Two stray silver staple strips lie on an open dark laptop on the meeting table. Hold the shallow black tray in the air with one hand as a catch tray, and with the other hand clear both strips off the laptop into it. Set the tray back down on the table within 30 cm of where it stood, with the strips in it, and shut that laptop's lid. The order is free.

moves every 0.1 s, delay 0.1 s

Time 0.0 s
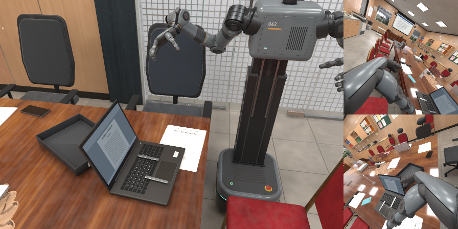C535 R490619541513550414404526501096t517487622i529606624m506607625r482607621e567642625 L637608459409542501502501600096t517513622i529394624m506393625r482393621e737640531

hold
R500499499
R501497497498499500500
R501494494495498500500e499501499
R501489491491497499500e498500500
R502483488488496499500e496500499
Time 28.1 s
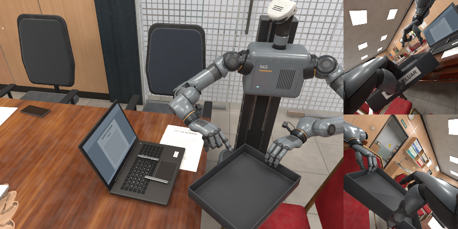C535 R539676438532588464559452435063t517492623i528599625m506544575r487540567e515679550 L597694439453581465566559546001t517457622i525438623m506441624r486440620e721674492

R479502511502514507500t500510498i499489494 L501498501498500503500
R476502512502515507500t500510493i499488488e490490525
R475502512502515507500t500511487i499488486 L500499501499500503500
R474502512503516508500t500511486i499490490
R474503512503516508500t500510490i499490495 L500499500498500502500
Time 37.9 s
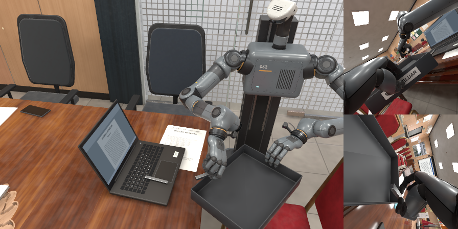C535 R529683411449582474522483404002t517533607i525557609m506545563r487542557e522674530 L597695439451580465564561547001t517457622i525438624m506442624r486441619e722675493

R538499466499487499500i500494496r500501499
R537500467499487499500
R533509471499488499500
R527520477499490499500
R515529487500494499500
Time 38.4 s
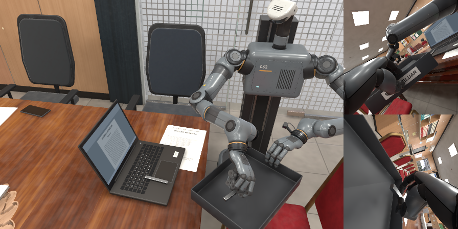C535 R549686392458583463544482412002t517533607i525557609m506545563r486543556e533671515 L597695439451580465564561547001t517457622i525438624m506442624r486441619e722675493

R505533495e505509501
R500528500e501509504
R499521501
R501511501
R500504501
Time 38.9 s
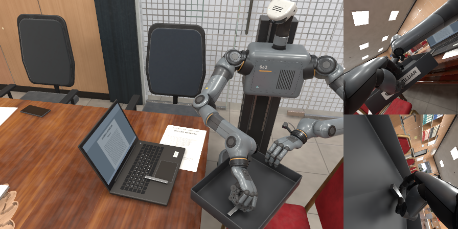C535 R552700390460583461546482413002t517533607i525557609m506545563r486543556e537675514 L597695439451580465564561547001t517457622i525438624m506442624r486441619e722675493

hold
Lm500513492r500504499
hold
hold
Rt501503499i500496498
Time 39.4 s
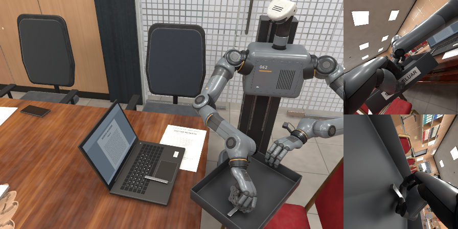C535 R552701390460583461546482413002t517533607i525557609m506545563r486543556e537675514 L597695439451580465564561547001t517457622i525438624m506442624r486441620e722675493

Rt500501500i500499500
Rt500499500i500501500
Rt500498500i500502500
Rt500498500i500502500
Rt500497500i500503500
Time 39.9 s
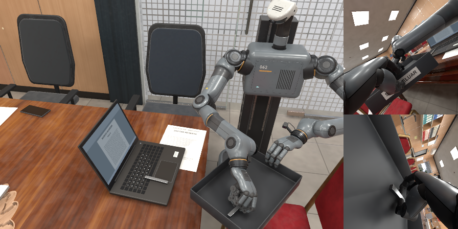C535 R552701390460583461546482413004t517531608i525558609m506545563r486543556e537675514 L597695439451580465564561547001t517457622i525438624m506442624r486441620e722675493

Rt500493500i501509500m500499504r500499503
Rt500492501i501510500m500500506r500499505
Rt501495500m500501507r500499505
Rm500500506r500499505
Rm500499505r500499505
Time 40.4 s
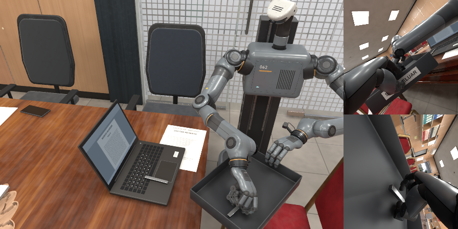C535 R552701390460583461546482413017t517523608i526569609m506545570r487542561e537675514 L597695439451580465564561547001t517457622i525438624m506442624r486441620e722675493

Rm500499504r500499505
hold
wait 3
Lt504471485r500505498
hold
R500494500
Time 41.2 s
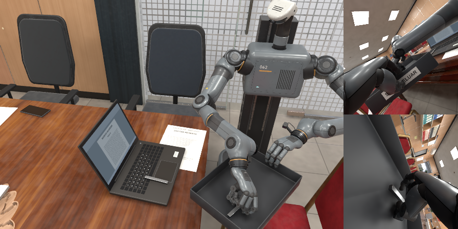C535 R552701390460583461546482413017t518523608i526569609m506544575r487540567e537675514 L597695439451580465564561547001t517457622i525438624m506442624r486441620e722675493

R500484500
R499473502
R497464503500501500500
R489465508500505500500
R474475517500511501500
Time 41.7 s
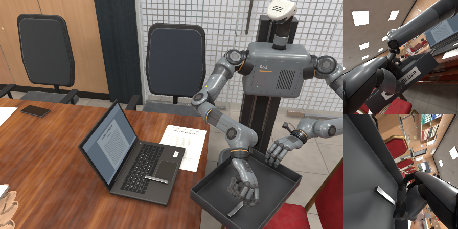C535 R550688390459583462545482413017t518523608i526569609m506544575r487540567e535672513 L597695439451580465564561547001t517457622i525438624m506442624r486441620e722675493

R462487524500516501500
R457495526499518501500
R456499526500518501500
R456500527500518501500
R457500527500518502500e486500517
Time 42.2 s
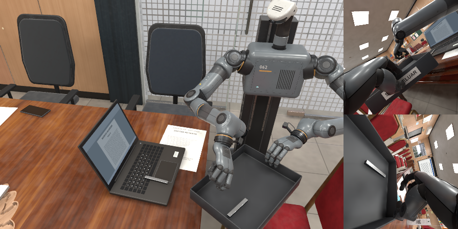C535 R529683405448582476517482403017t518523608i526569609m506544575r487540567e527673521 L597695439451580465564561547001t517457622i525438623m506442624r486441620e722675493

R455501527500519502500e487499516
R455500526500519501500e489500514
R455501527500519501500e490501514
R456501527500518501500e491500513
R456504526500518502500e492499512
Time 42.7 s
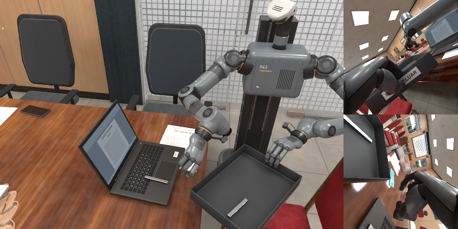C535 R504683421441581495482481403017t518523608i526569609m506544575r487540567e520673531 L597695439451580465564561547001t517457622i525438623m506442624r486441620e722675493

R458511525500518502500
R462522522500516501500
R468530518501513501500
R476532514501510501500
R483529511500507501500
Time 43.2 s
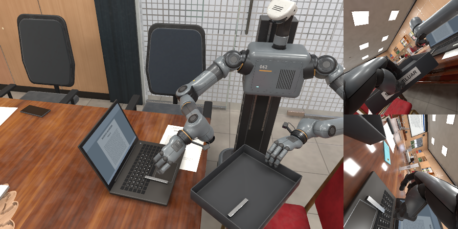C535 R483694434441579513456481412017t518523608i526569609m506544575r487540567e518675537 L597695439451580465564561547001t517457622i525438623m506442624r486441620e722675493

R487525509500505500500
R492517506500504500500
R497507502
hold
hold
